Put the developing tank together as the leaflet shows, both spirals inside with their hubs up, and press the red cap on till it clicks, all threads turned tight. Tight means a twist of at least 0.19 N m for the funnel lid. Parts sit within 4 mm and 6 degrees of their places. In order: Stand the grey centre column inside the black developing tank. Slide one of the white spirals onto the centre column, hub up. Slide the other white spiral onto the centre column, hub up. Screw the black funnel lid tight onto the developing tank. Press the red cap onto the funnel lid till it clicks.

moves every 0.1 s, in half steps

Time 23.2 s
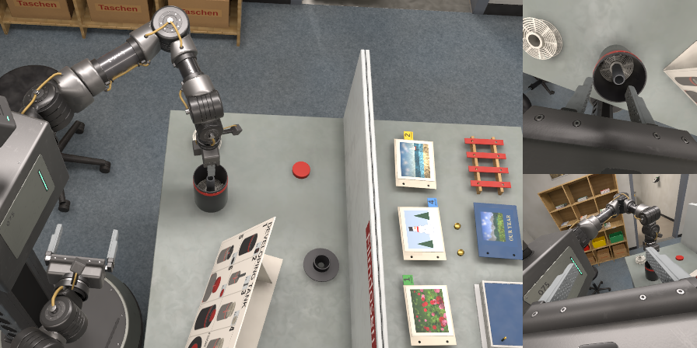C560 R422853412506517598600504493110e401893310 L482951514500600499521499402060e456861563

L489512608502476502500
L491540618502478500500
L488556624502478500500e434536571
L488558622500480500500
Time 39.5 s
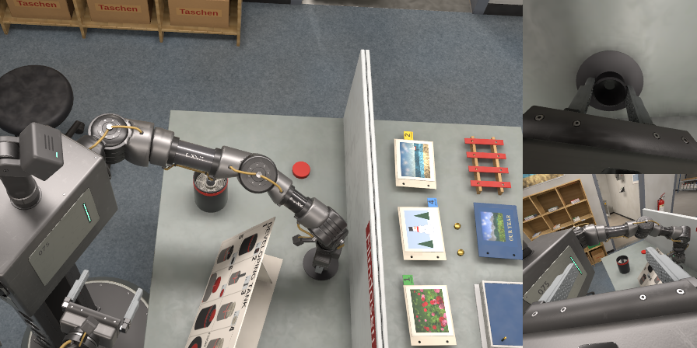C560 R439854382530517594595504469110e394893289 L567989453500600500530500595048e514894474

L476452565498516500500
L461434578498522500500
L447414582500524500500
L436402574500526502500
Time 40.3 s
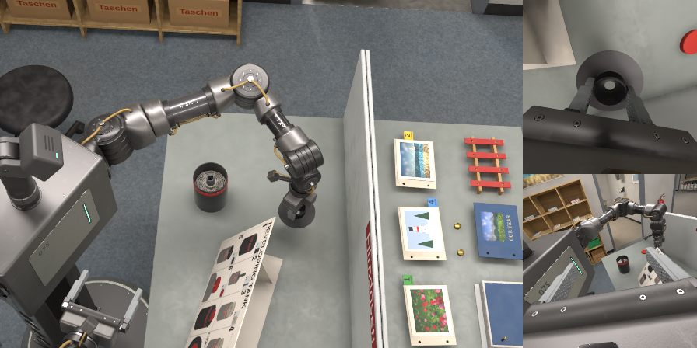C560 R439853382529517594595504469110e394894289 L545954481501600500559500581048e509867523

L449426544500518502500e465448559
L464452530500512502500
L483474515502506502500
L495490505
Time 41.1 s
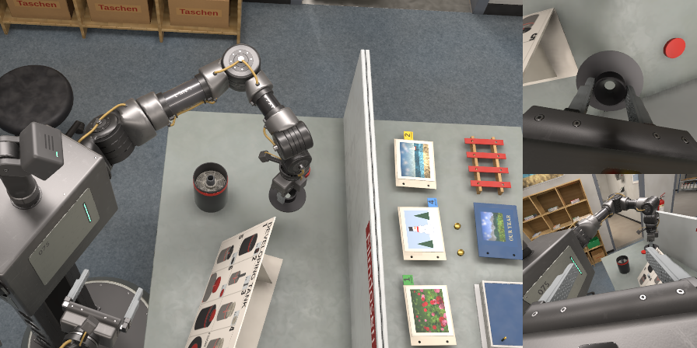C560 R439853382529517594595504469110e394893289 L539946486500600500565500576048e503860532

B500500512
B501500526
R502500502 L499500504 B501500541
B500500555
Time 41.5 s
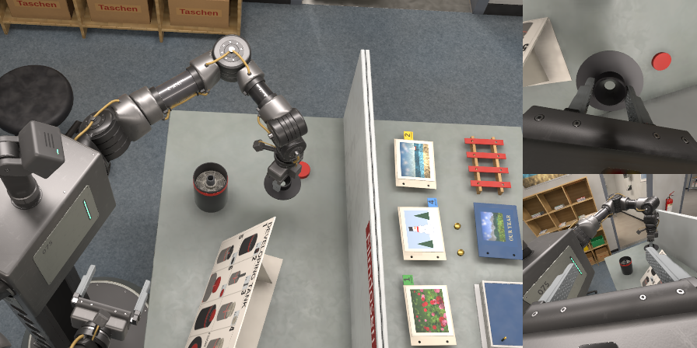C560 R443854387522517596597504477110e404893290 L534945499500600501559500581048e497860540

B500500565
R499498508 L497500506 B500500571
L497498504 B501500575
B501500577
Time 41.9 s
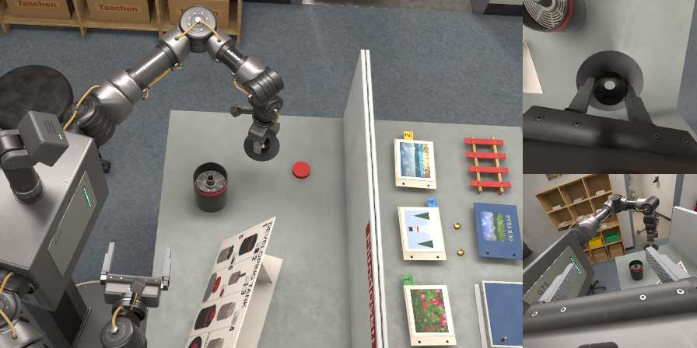C560 R452853404501517598600504498110e433893299 L518946532500600500541500591048e474860563

B501500576
B501500572
B501500563
B501500553
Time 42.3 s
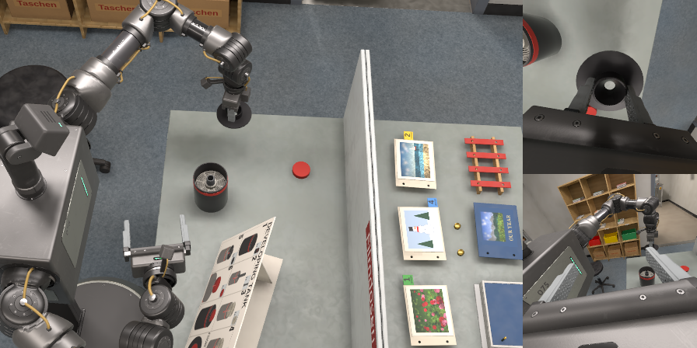C560 R457853420482517597598504518110e460893314 L496946559500600500522500598048e446860581

B501500540
R499500494 L501498494 B501500526
hold
L503498494
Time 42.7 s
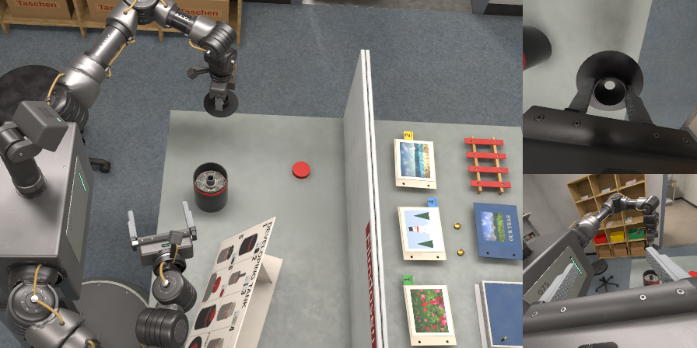C560 R458853425476517595597504524110e470893322 L489946566500600500516500599048e434860586

R501500496
hold
hold
hold
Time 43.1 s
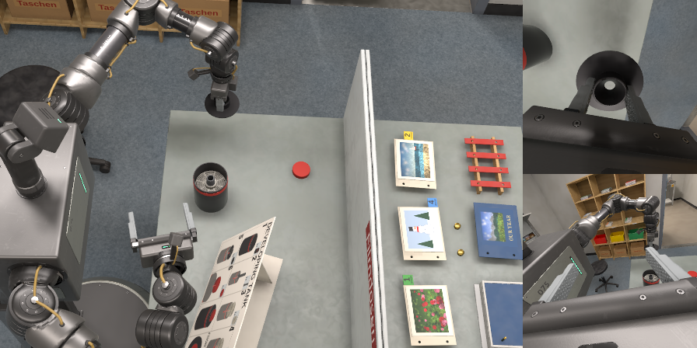C560 R459853425476517596597504524110e470893322 L489945566500600500516500599048e435860586

L497500483500502500500
L495502459500506500500
L491504425500510500500
L489506403500512500500
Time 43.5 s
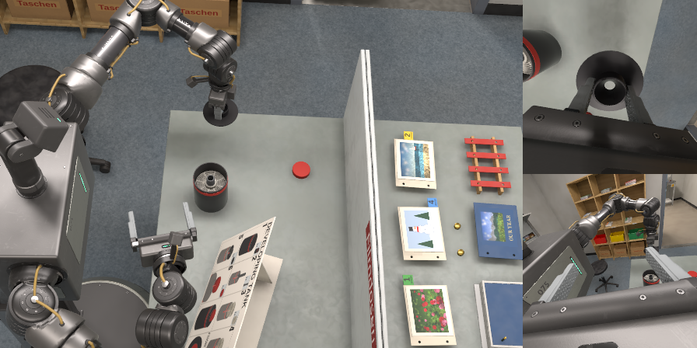C560 R459853425476517596597504524110e470893322 L488946556500600500520500598048e437860585

L486508386500516500500e549492466
L485510377500516502500e558488458
L484510373498518502500e566492447
L484510375498516502500e567494443
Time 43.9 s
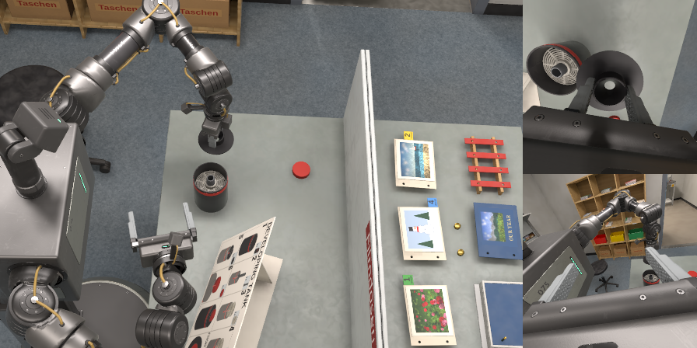C560 R459853425476517596597504524110e470893322 L485948531499600500532500595048e449859576

L484510385498516500500e566496437
L488508398500514500500e562496436
L490506419500512500500e551498444
L491504439500508500500e536500458
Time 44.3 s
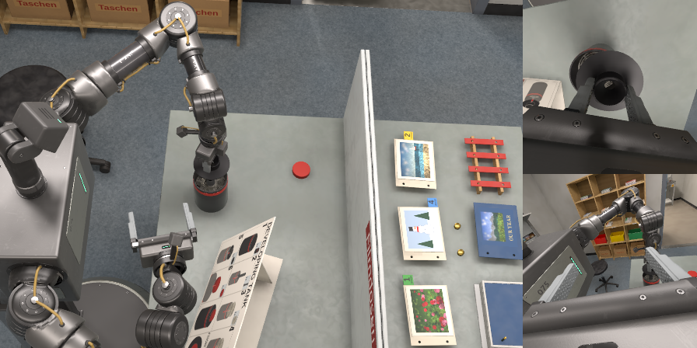C560 R459853425476517596597504524110e470893322 L483950512499600501540499592048e461858564

L493502458498506500500e521500473
L496502475
L500500488
hold
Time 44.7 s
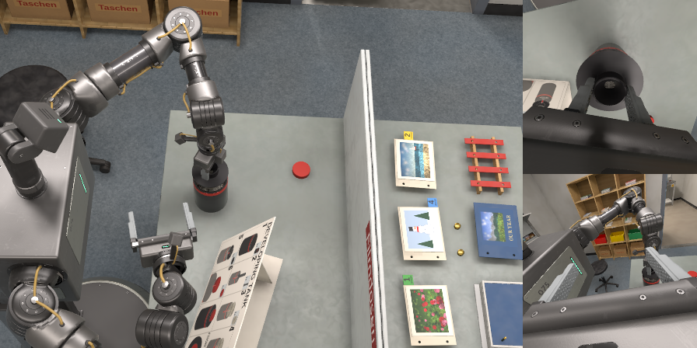C560 R459853425476517596597504524110e470893322 L482950507499600500542500591048e464858560

hold
hold
L500512500
L500524500502500502500
L500528500
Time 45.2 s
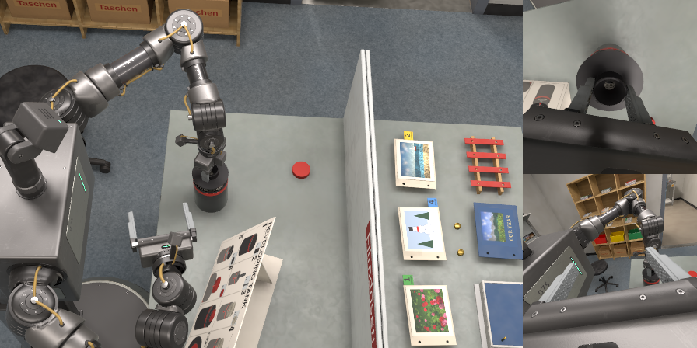C560 R458853425476517596597504524110e470893322 L483953507499600500542500591048e465860559

L500522500
L498518500
L498514502
L498508502
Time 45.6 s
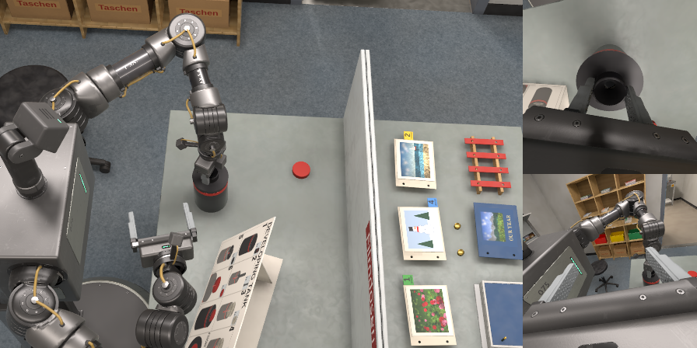C560 R459853425476517596597504524110e470893322 L482957507498600501542500591048e466862559

hold
hold
hold
L500504500
L500510500
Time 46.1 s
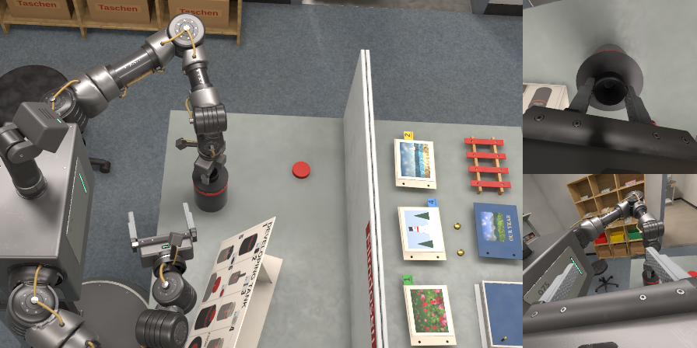C560 R458853425476517596597504524110e470893322 L482957507499600501542500591048e466863559

L500512500500514502500
L500516500500536502500
L502516500502562502500
L502516500502586502500
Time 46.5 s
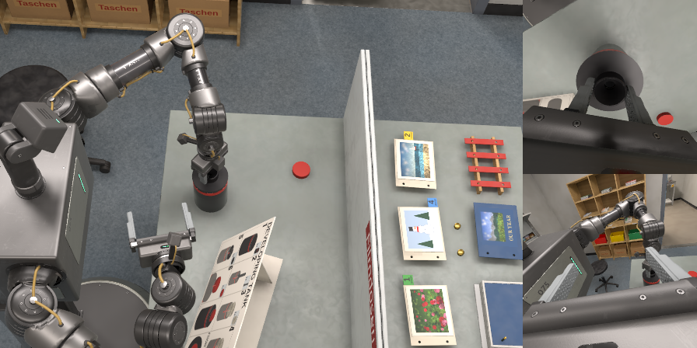C560 R458853425476517596597504524110e470894322 L482957507499600501566500575048e466863559

L502518500502602502500
L502518500502610502500
L502516500502610502500
L502516500502610500500
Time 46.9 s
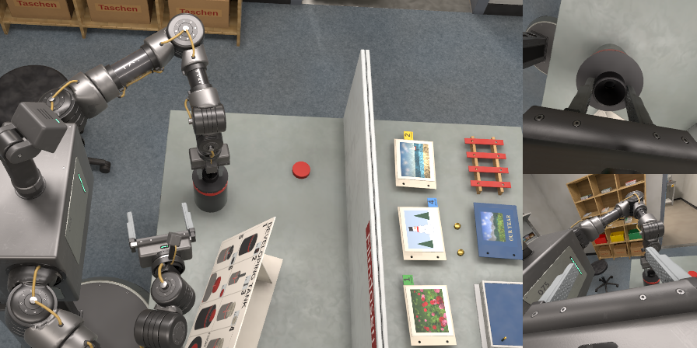C560 R458853425476517596597504524110e470894322 L482957507500600501599500510048e466863559

L502516500502610500500
L502516500502610500500
L502516500502608500500
L502516500502608500500
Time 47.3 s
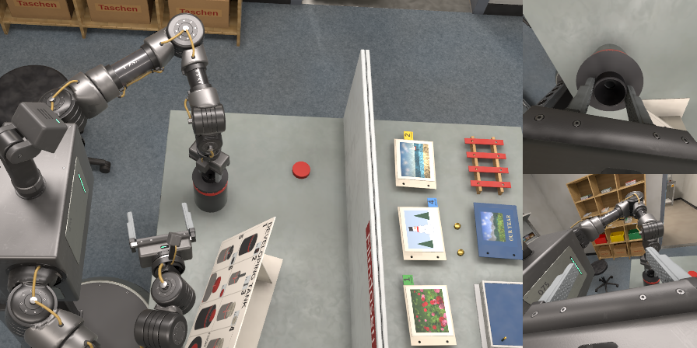C560 R458853425476517596597504524110e470894322 L482958507501600501580500440048e466863559

L502518500502610500500
L502518498502610500500
L502516498500610500500
L502516498500608500500
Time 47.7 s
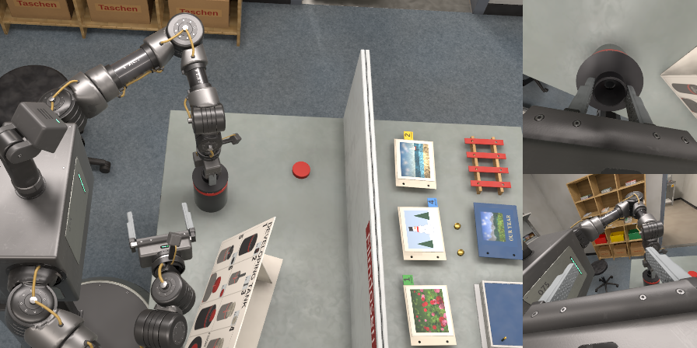C560 R458853425476517596597504524110e470894322 L482958507501600500517500401048e466863560

L500516498500608500500
L500516498500610500500
L500518498500610500500
L500516498500610500500
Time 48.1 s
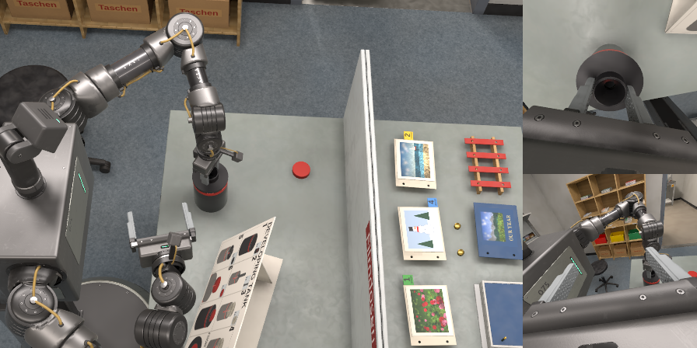C560 R458853425476517596597504524110e470893322 L482958507501600499445500416048e466863560

L500516500500610500500
L500516500500610500500
L500516500500610500500
L500516500500602500500
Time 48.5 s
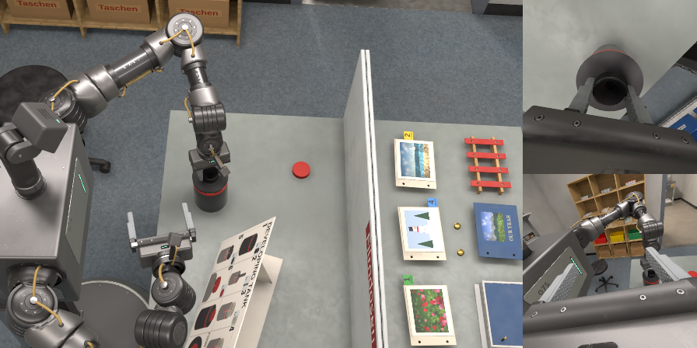C560 R458853425476517596597504524110e470893322 L482958507500600499403500476048e465864560

L500516500500588500500
L500516500500572500500
L500518500500560500500
L500518500500550500500
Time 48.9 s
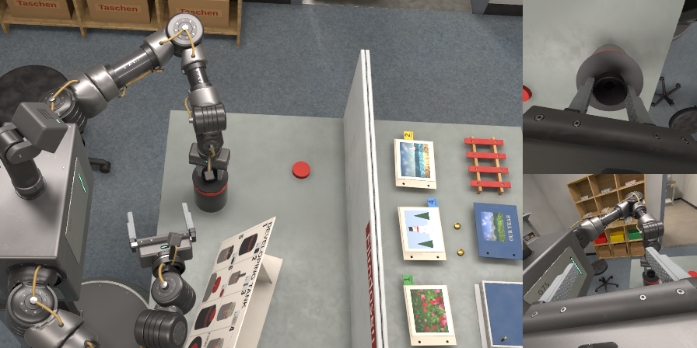C560 R458853425476517596597504524110e470893322 L482958507500600499403500523048e465864560

L500516500500540500500
L500518500500532500500
L502518502500522500500
L502518502500514500500
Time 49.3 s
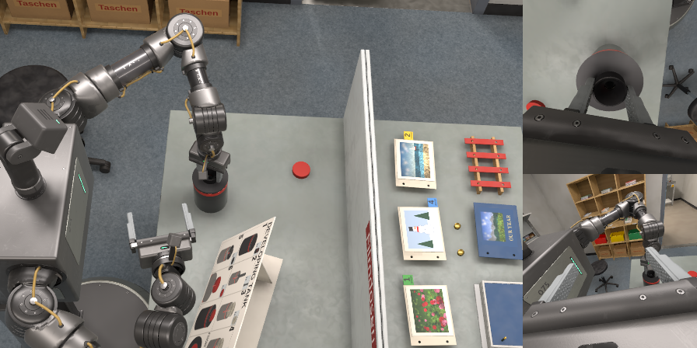C560 R458853424476517596597504524110e470893322 L482958507500600499408500540048e466864560

L502518502500512500500
L504502503500498500500
hold
hold
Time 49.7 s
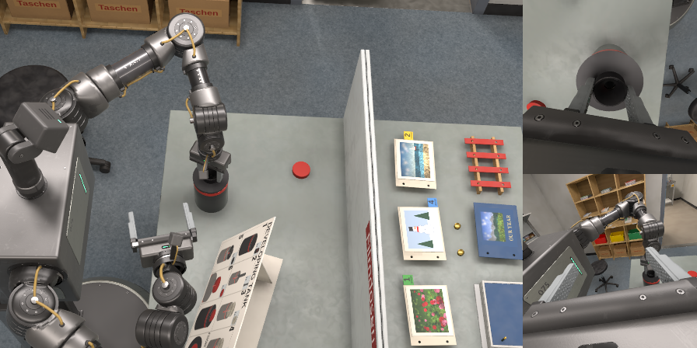C560 R459853425476517596597504524110e470894322 L483958507499600499408500540048e466863560

hold
L500502500500500500500
L500502500500500500515
hold
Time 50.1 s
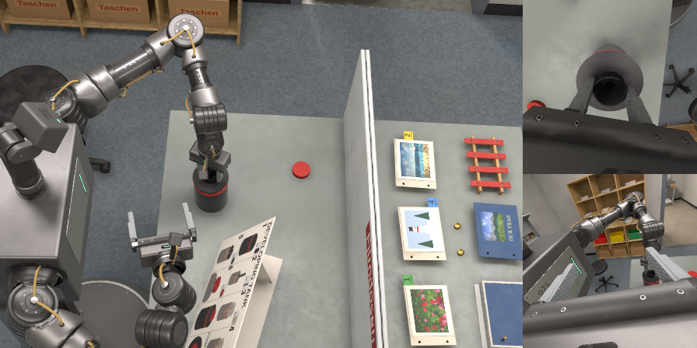C560 R459853425476517596597504524110e470893322 L483958507500600499408500540055e466864560

hold
hold
L500492500500496500500
L500472500500484500500
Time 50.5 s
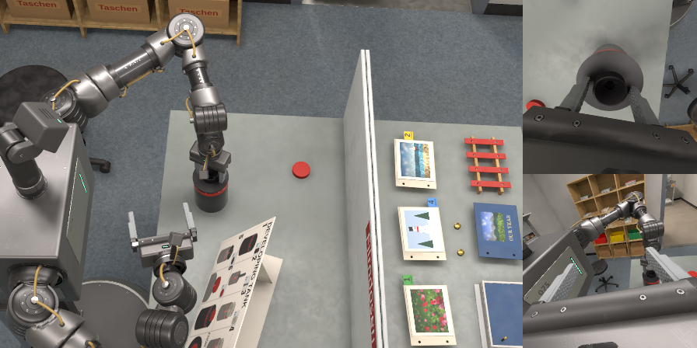C560 R459853425476517596597504524110e470893322 L483957507499600499408500538063e466863560

L504452503498466500500
L513434504496444501500
L531436510494428501522e477454516
L558464519490418500500e481476517
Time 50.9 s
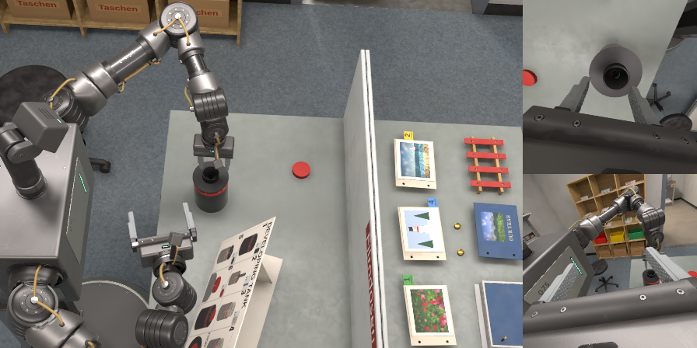C560 R458853425476517596597504524110e470893322 L487945508500600495400500499063e462856563

L583502527484416499500e484512523
L601536535481416494500e489544526
L613554539479418490500
L617560541480420486500
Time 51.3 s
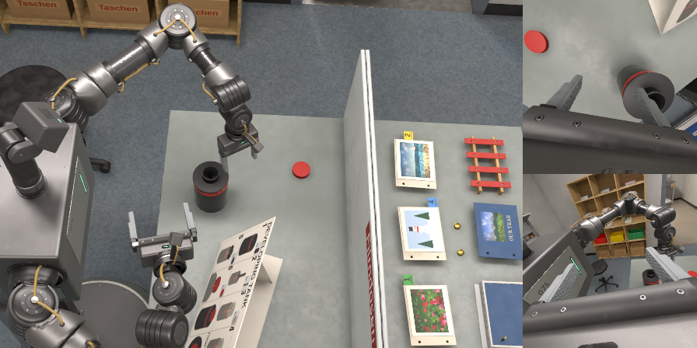C560 R459853425476517596597504524110e470893322 L508952515510598485417500444085e460862567

L618560542483418483500
L618558542485420481500
L620558542488420477500
L620560546490420476500
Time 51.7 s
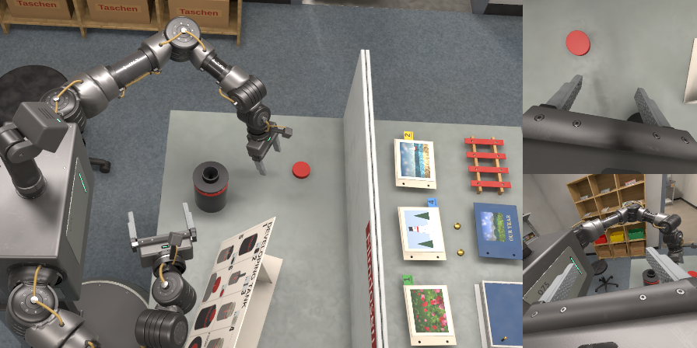C560 R458853425476517596597504524110e470893322 L531964524531594486460500408085e462874566

L619558548494420475500
L612556546498424477500e538554446
L596548540500432480500
L570534529501450484500
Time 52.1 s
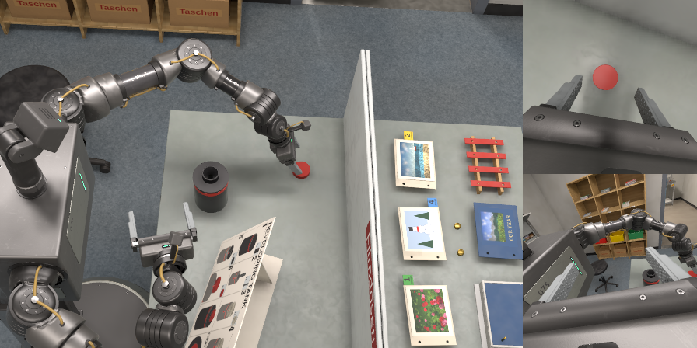C560 R459853425476517596597504524110e470893322 L552974533546589504509499400085e469885557

L544520518502468488500
L519510507
hold
hold
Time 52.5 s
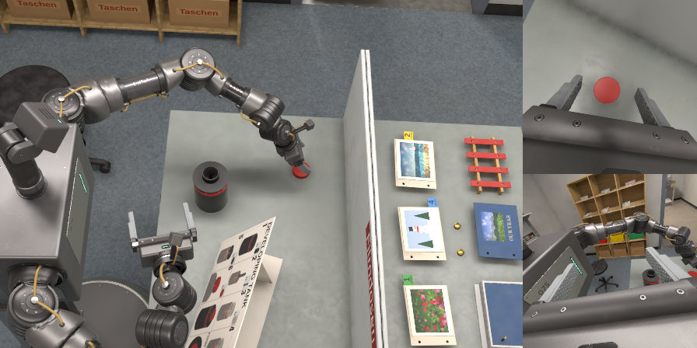C560 R459853425476517596597504524110e470893322 L556976535548587509519500402085e471889552

hold
hold
hold
L500520498500500498489
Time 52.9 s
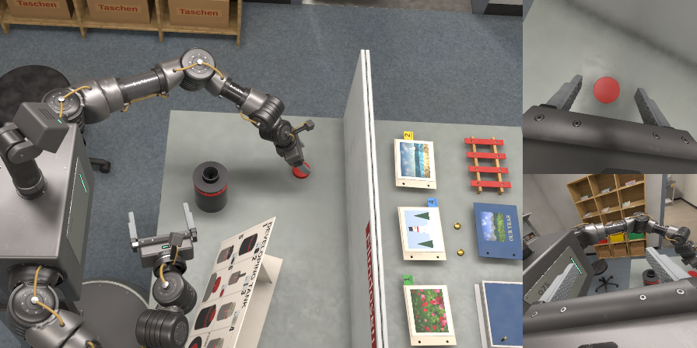C560 R459853425476517596597504524110e470893322 L556976535549587509518500402085e471889552

L500542498
L500564498
L502568500
L500558500
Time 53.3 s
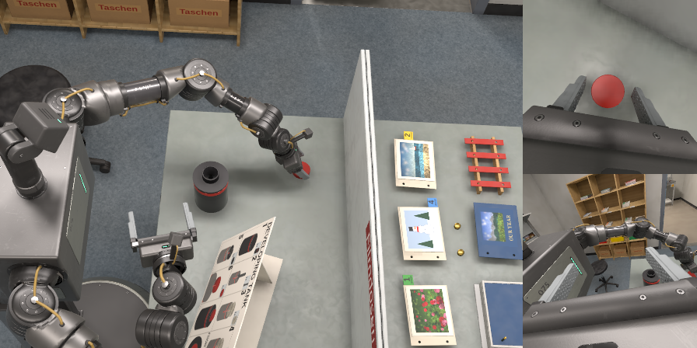C560 R459853425476517596597504524110e470893322 L556988535549587509518500402074e472896549

L500538500
L498518500
hold
hold
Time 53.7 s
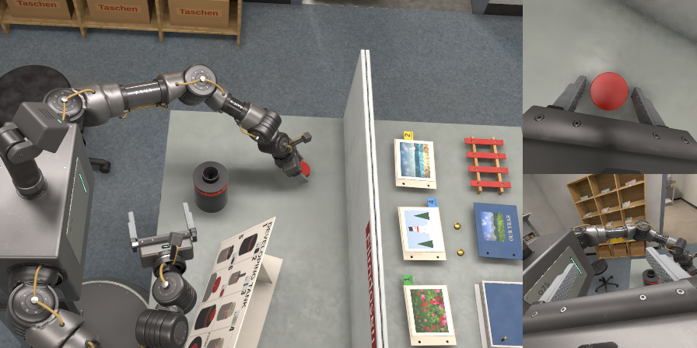C560 R459853425476517596597504524110e470893322 L556992535549587509518500402074e472900547

L500498500500500500460
L502498500500500500460
L500500500500500500460
hold
L498500500500500500460
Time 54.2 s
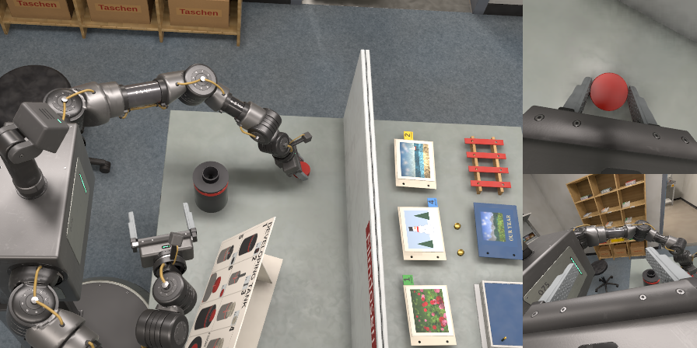C560 R459853425476517596597504524110e470893322 L556992535549587509518500402057e472900547

L500500500500500500490
L500500500500500500490
L500500500500500500490
hold
L500500500
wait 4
L496482497500504500500
L487462494500510500500
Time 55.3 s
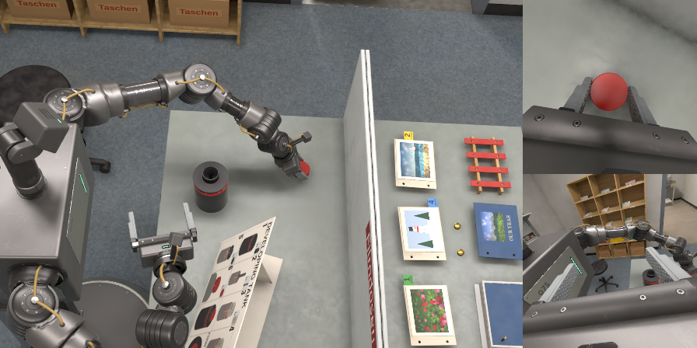C560 R459853425476517596597504524110e470893322 L556990534549587508517500401056e471899548

L464440485500518500500
L437430476500526500500
L416426469500530500500e458436578
L403426462500532502500e452438575
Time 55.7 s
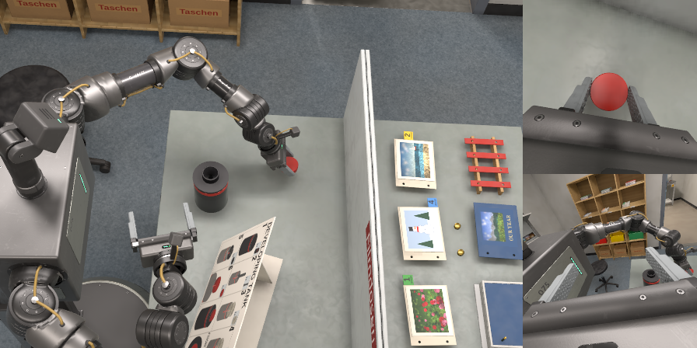C560 R459853425476517596597504524110e470894322 L543976529551586500499500400056e465888561

L398428459500532502500
L398428459500534502500
L398430459500534502500
L398428459500532500500
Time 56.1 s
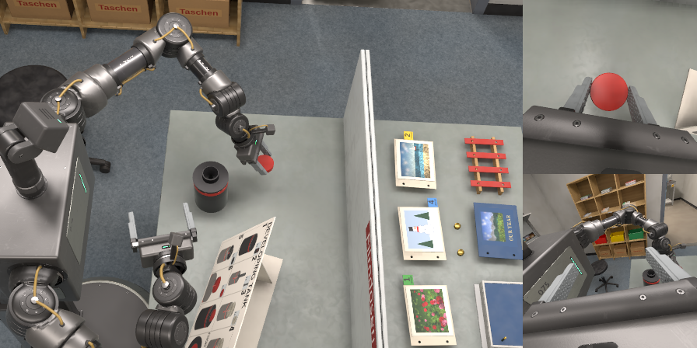C560 R459853425476517596597504524110e470894322 L522962521549587489477501403056e455879573

L397428461500532500500
L397428461500532502500e457458533
L396430459500532502500e461458527
L396434459500532502500e463462524
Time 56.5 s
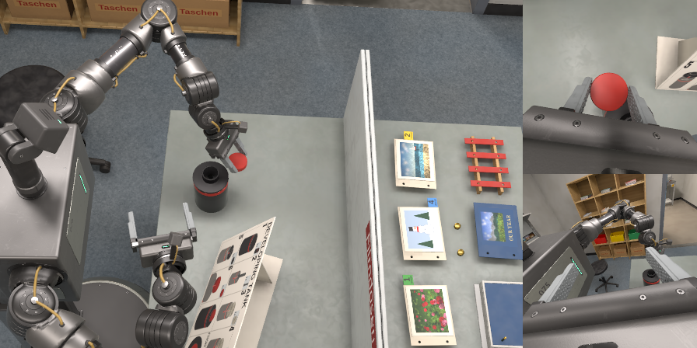C560 R459853425476517596597504524110e470894322 L502948513546586479456501410056e446871581

L401448462500536502500e466472520
L409470465500536502500
L434504474500532502500
L458526482500526502500
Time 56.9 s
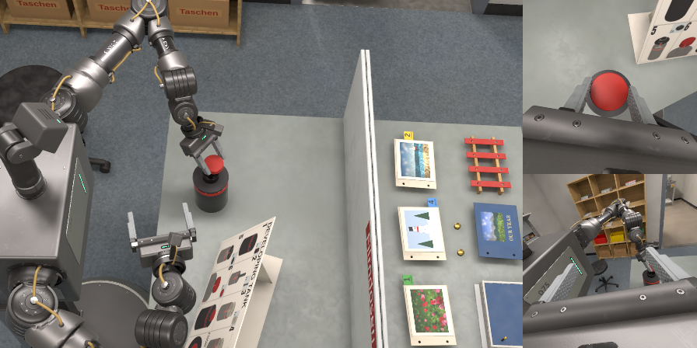C560 R458853425476517596597504524110e470894322 L486943506539587469437501422056e439868584

L481536493500518502500
L494528499500510500500
L500514500
hold
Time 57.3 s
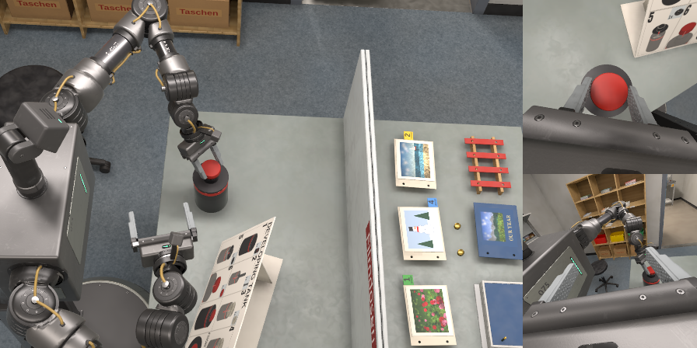C560 R459853425476517596597504524110e470893322 L484948506537587466432500427056e438872585

hold
hold
hold
L500504500
L498508500
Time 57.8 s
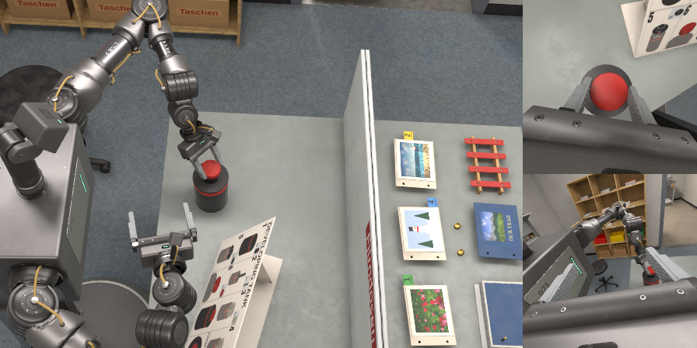C560 R459853425476517596597504524110e470893322 L484948506537587466432500426056e438872585

L498510500
L498510500
L500512500
L500512500
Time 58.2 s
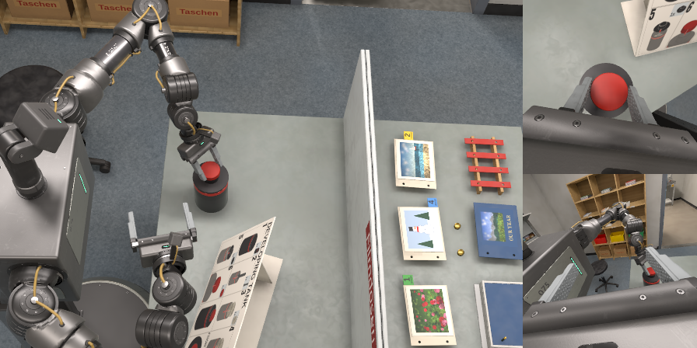C560 R459853425476517596597504524110e470893322 L484951506537587466432500426056e439874585

L500512500
L500512500
L500512500
L498512500
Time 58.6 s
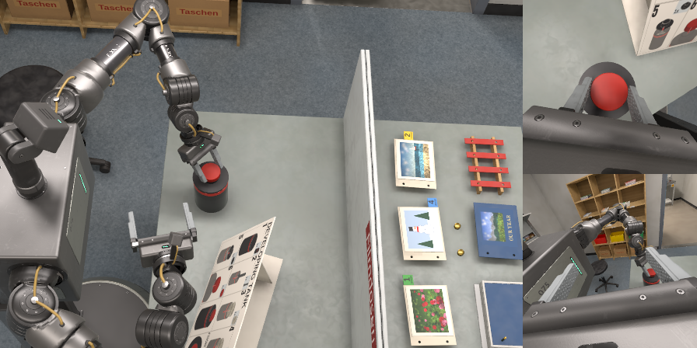C560 R459853425476517596597504524110e470893322 L484953506537587467432500426056e439876585

L498510500
L500506500
L500502500
hold
hold
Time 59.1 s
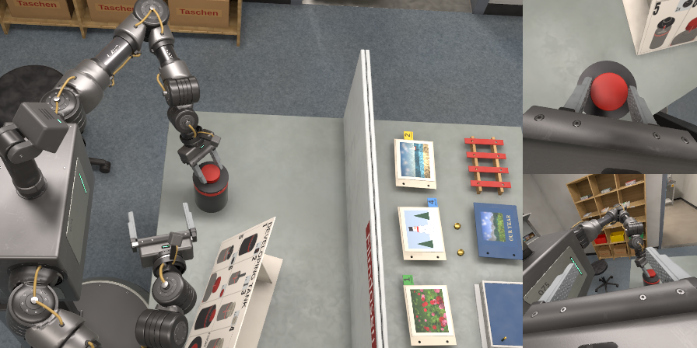C560 R459853425476517596597504524110e470893322 L484954506537587466432500426056e439876585

L500510500
L500518500
L500524500
L500528500500500502500
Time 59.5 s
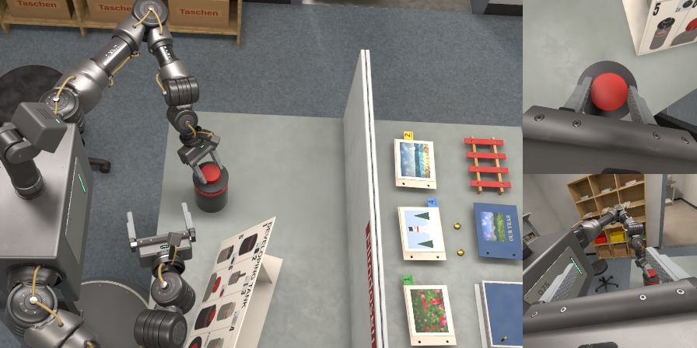C560 R458853425476517596597504524110e470893322 L484955506538586466432501426057e438877586

L500530500
L500532500
hold
L500528500
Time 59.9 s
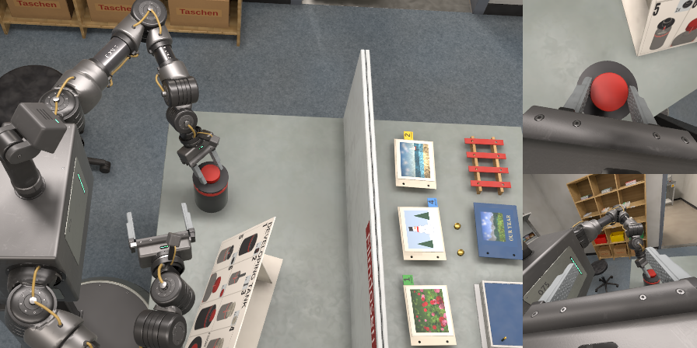C560 R458853424476517596597504524110e470894322 L484955506539585465432501426057e437878586

L500514502
L500502502
L498500500
hold
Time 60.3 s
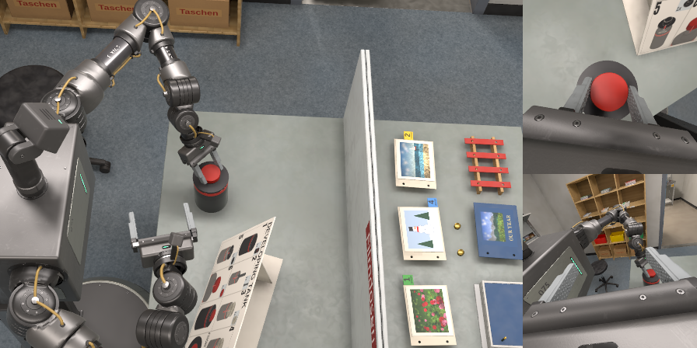C560 R459854425476517596597504524110e470894322 L484955506537586466432500426056e438878586

L498500500
hold
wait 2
L500500500500500502521
hold
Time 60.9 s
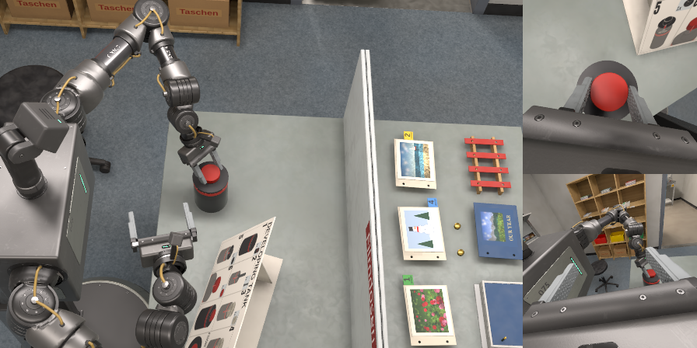C560 R459853425476517596597504524110e470893322 L484955506537586466432500426056e438877586

hold
hold
hold
hold
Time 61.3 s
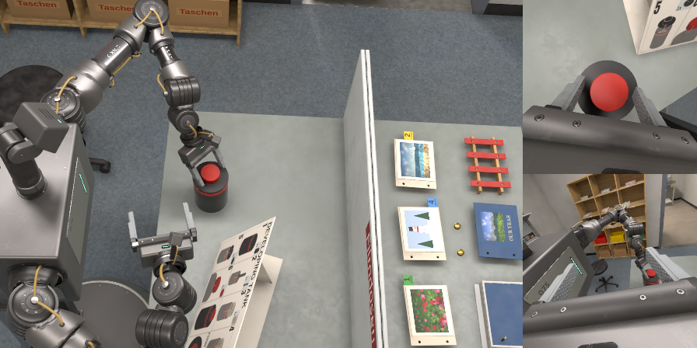C560 R459853425476517596597504524110e470893322 L484955506537587466432500426077e438877586

L500490500
L500472500e502478500
L498446500e498458500
L498418500
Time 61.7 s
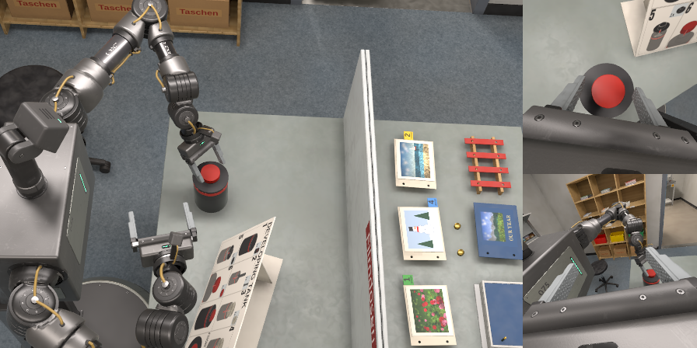C560 R459853425476517596597504524110e470894322 L484950506537587466432500426077e438873586

L500398498500500500532
L500392498
L500408500
L500434500
